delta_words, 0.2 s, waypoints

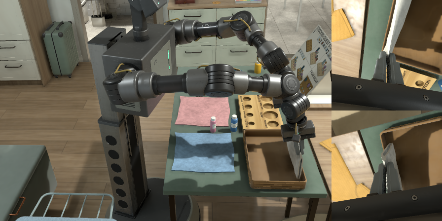R 447 929 1055, 20 98 -2, -98 21 8, 4. L 466 929 1270, 21 98 -2, -98 21 8, 4. Base. Camera 1081, -3 56 83, 100 6 0

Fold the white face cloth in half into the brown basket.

R left 1 down 6 tipaway 0 close 2 L left 1 down 6 tipaway 0 close 4 B500500500
